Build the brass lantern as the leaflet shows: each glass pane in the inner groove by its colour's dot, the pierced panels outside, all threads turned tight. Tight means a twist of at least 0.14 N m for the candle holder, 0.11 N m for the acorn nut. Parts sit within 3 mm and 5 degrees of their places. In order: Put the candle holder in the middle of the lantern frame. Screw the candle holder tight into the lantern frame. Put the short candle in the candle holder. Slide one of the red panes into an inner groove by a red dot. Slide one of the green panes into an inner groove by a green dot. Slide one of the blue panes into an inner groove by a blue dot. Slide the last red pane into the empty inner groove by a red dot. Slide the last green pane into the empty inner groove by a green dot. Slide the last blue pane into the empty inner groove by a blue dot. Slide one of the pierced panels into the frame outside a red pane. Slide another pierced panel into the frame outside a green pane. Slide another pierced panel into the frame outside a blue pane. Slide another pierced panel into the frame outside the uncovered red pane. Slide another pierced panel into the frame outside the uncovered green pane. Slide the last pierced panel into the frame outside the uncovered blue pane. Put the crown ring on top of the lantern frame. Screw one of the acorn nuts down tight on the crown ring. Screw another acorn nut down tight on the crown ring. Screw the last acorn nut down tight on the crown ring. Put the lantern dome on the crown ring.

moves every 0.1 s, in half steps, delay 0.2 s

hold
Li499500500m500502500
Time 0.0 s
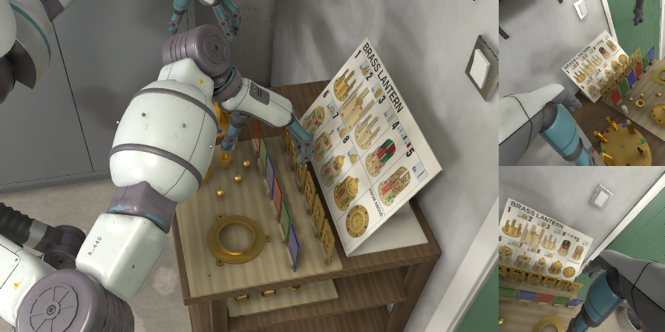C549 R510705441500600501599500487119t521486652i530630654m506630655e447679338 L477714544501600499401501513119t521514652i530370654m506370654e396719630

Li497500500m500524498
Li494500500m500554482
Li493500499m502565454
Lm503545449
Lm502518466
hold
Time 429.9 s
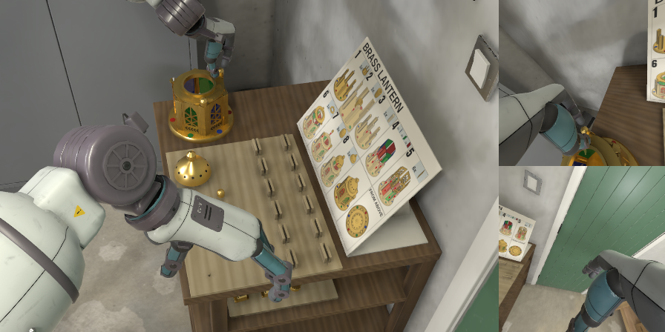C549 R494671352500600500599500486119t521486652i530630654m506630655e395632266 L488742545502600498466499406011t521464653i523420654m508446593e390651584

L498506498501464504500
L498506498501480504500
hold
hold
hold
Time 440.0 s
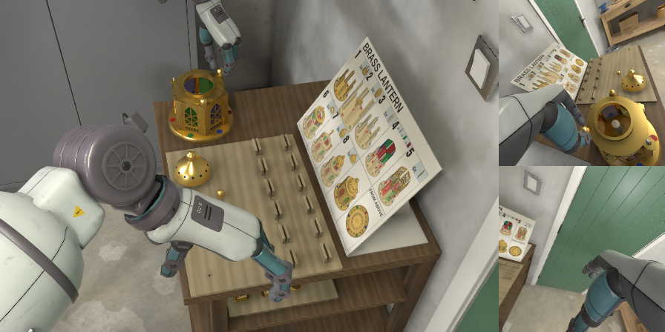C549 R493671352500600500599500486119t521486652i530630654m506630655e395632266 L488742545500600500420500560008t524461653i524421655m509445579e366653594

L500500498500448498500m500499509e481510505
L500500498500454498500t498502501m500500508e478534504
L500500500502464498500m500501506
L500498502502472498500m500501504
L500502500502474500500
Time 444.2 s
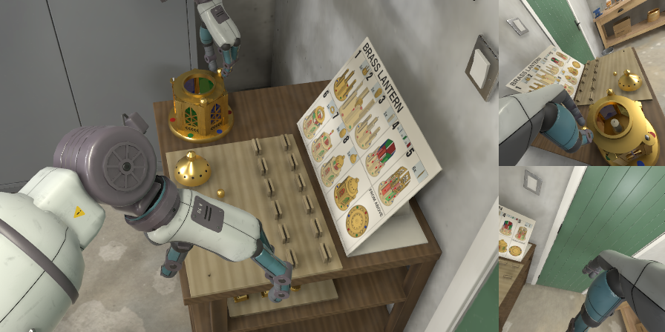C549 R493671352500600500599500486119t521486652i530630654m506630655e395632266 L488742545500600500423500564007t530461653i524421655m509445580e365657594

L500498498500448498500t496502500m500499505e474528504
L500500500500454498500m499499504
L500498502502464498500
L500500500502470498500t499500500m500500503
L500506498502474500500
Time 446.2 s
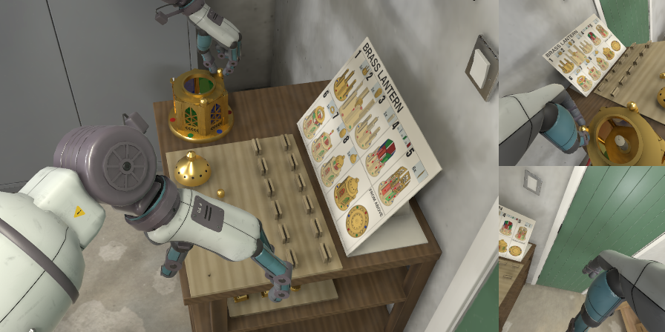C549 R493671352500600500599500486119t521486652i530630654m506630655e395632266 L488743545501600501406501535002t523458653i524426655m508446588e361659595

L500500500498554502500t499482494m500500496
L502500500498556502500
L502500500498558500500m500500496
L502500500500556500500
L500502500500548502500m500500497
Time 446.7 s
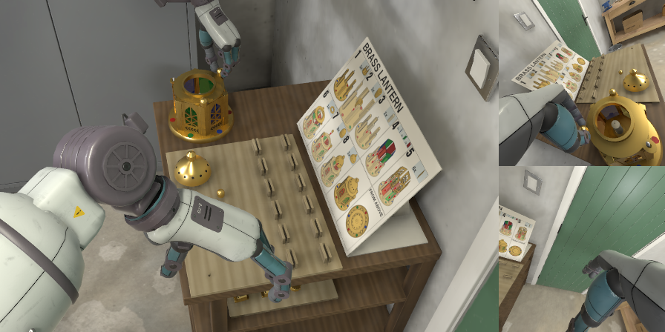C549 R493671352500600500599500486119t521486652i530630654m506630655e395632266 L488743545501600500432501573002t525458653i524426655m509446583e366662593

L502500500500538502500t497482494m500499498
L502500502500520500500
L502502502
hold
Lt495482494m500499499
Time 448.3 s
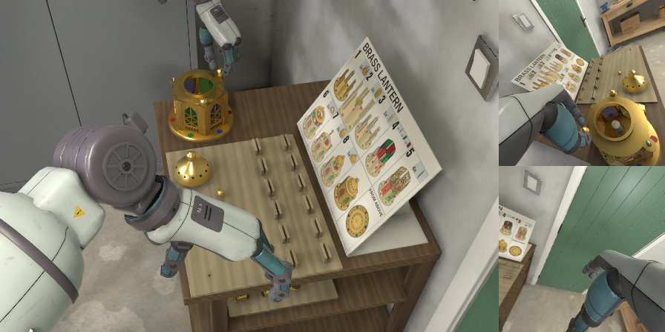C549 R493671352500600500599500486119t521486652i530630654m506630655e395632266 L488742545500600500419500558008t526462653i523422655m509445580e363660594

L500502500502450498500i500499500m500499506e475546496
L500498502502462498500t498501500m500500504
L500500502502470500500m500500503
L498506500502472500500m500500503
L500504500502480498500t499501500m500500503
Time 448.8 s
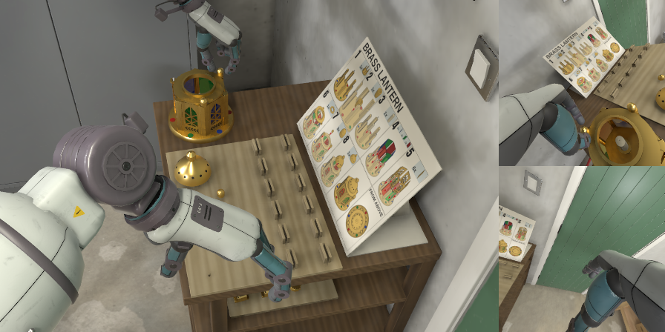C549 R493671352500600500599500486119t521486652i530630654m506630655e395632266 L488741545501600499402501517010t522463653i523420655m509446588e358668594

Lm500500503
hold
Lm500499502
hold
hold
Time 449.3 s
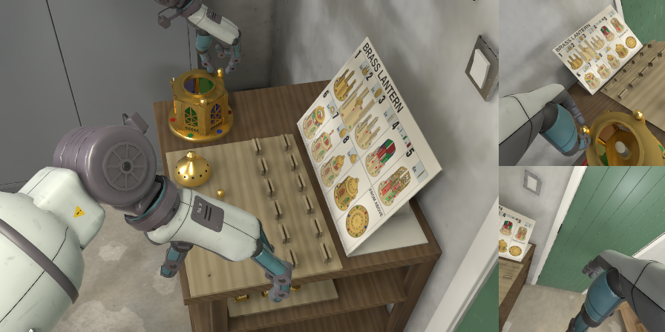C549 R493671352500600500599500486119t521486652i530630654m506630655e395632266 L488742545501600500400501506011t522464653i523420655m509446593e357669594

L500504498498500502500t500499500i500502500
L500506498t500496500i500504500
Li500504500
L500502502500502500500t500497500i501504500
L500500500500504500500t500497500i501504500
L500500500500510500500t500501500i500501500
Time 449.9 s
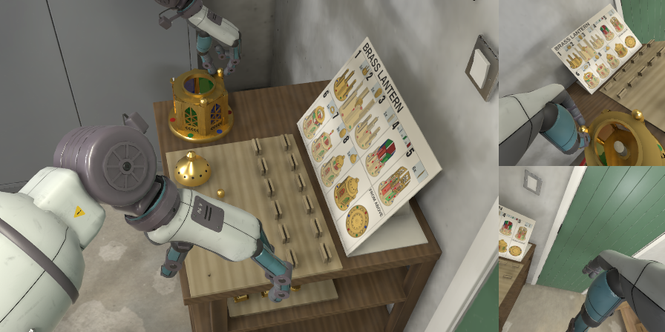C549 R493671352500600500599500486119t521486652i530630654m506630655e395632266 L488743545500600499400500507005t522461653i524424655m509445593e358669594

L500502500500522500500t500493498i501507497m500500498
L500500500500532500500t501485496i502515495m500501496
L500500500498544500500t501481494i503520493e509484503
L500500502498554500500m500500496
L502500502498558500500t501482494i504520493m500500496
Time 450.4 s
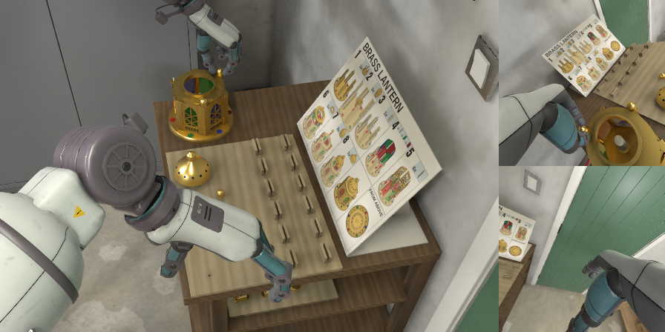C549 R493671352500600500599500486119t521486652i530630654m506630655e395632266 L488743545500600500407500536001t523458652i524426654m509446589e359667594

L502500502498560500500t499482494m500500496
L502500500498560500500i503520493m500500496
L502500502498560500500e538512485
L504500501500554500500m500500496
L504500501500546500500
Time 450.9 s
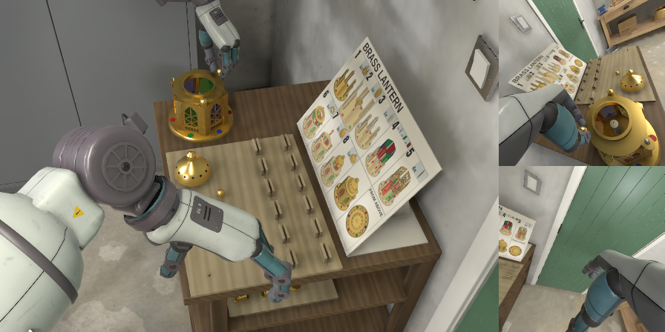C549 R493671352500600500599500486119t521486652i530630654m506630655e395632266 L488743545501600499439501579001t527457652i524426655m509446583e366669591

L502500500500530502500t493483494m500500497
L500500500500514502500t491483494m500499498
hold
Lt489484494i504521492m500499499
Lt493485495i504520492
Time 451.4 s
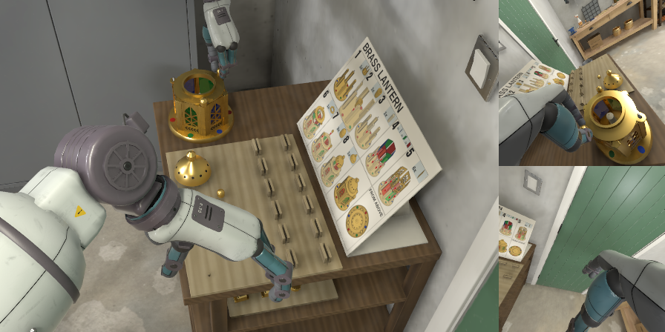C549 R493671352500600500599500486119t521486652i530630654m506630655e395632266 L488743545501600500454501589001t530457652i524426655m509445579e371671589

Lt495493498i502510497
Lt499500500i500499500
Lt499501500
Lt499501500i500499500
Lt499501500i500499500
Lt499501500i500498500
Lt498505500i499494500m500501502
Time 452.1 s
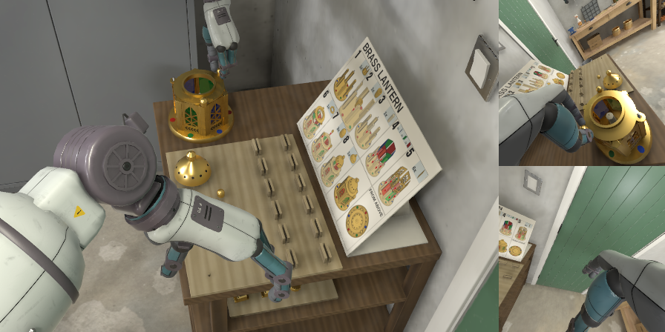C549 R493671352500600500599500486119t521486652i530630654m506630655e395632266 L488743545501600500454501589004t531459653i524424655m509444579e371671589

Lt494511500i499490499m500499505
Lt493509500m500500506
Lt494504500i500497500
L500500500m500501508
hold
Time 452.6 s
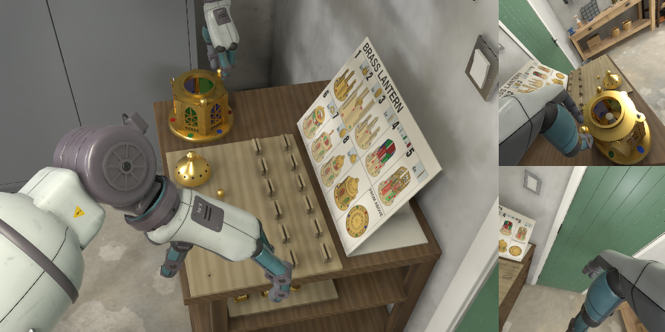C549 R493671352500600500599500486119t521486652i530630654m506630655e395632266 L488743545501600500455501589019t524469653i523414654m509444584e371671589

Lt499500500i500501500m500501505
hold
L500488500m499500501
L500472500
L501458492500490500500m500500501
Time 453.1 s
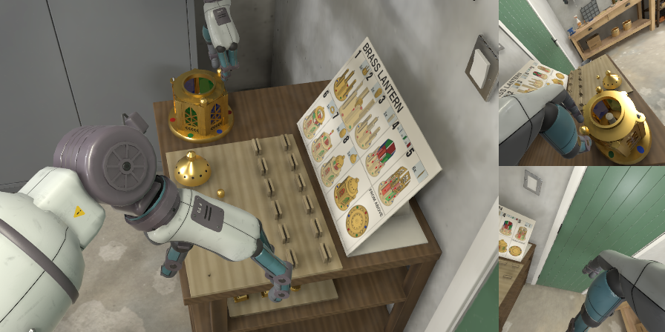C549 R493671352500600500599500486119t521486652i530630654m506630655e395632266 L488743545500600499455501589018t522468653i523415655m509446592e371670589

L500452476500476500500m500500501e484472513
L499462460500462500500e480470514
L499482447500450500500e480476512
L499498439500444500500
L499500439500446500500
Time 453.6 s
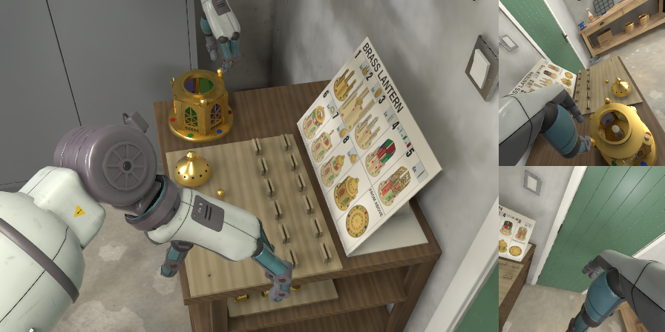C549 R493671352500600500599500486119t521486652i530630654m506630655e395632266 L488732539500600500436500577018t522468653i523415655m508446593e367664592

L500500441500448498500e496508501
L500502443500448498500
L500502441500446498500
L500498441502446498500
L499502437502444500500
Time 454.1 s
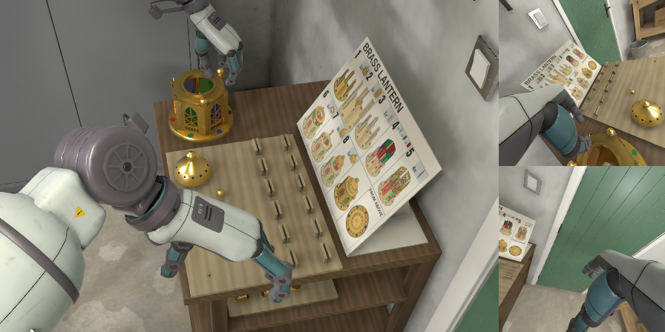C549 R493671352500600500599500486119t521486652i530630654m506630655e395632266 L488732521499600499405500531018t522468653i523415655m508446593e368666592

L502506431502436500500
L503510424502430500500e573548451
L502522416502424500500e590558433
L501534413504420499500e604568411
L500546409504418501500e609578390
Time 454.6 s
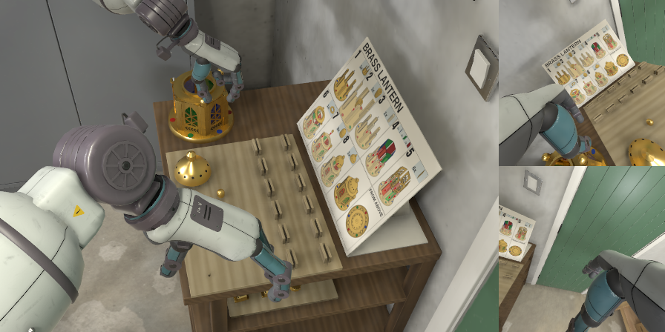C549 R493671352500600500599500486119t521486652i530630654m506630655e395632266 L488735502500600497405499470018t522468653i523415655m508446593e384677581

L502544408504416501500e604578374
L499544415505422503500e591576370
L498542421505430503500e576562375
L497538427505436503500e586498400
L499532437504442501500e598432424
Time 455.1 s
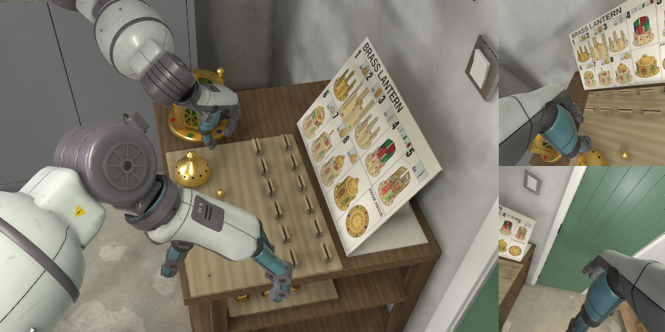C549 R494671352500600500599500486119t521486652i530630654m506630655e395632266 L489747479500600497450498414018t522468653i523415655m508446593e408697550

L502524453504452501500e583422439
L500518467503466504500e553450452
L499510482501480504500e529476470
Le512492488
L500500498
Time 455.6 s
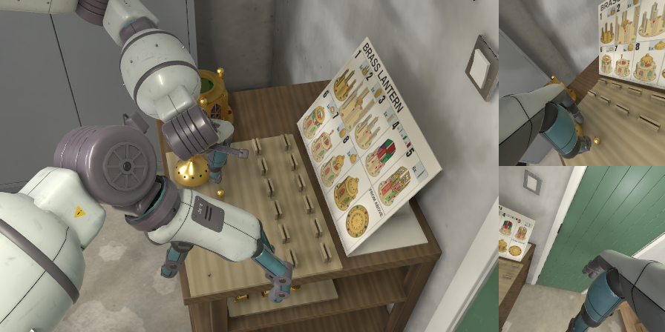C549 R494671352500600500599500486119t521486652i530630654m506630655e395632266 L489752467501600499485499401018t522468653i523415655m508446593e425684536

hold
hold
hold
hold
hold
